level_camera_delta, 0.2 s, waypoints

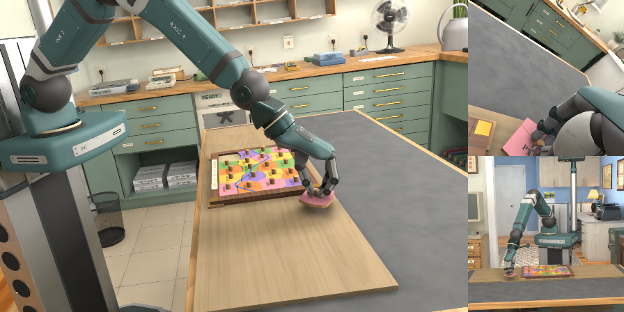R 126 329 663, 1 100 2, 91 0 -42, 5, tips 15 36 124, 24 55 126, 6 56 125. Camera 377, -4 34 94, 99 12 0

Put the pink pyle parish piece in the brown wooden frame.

R480480530500500500495t500503499i499499500m500499500
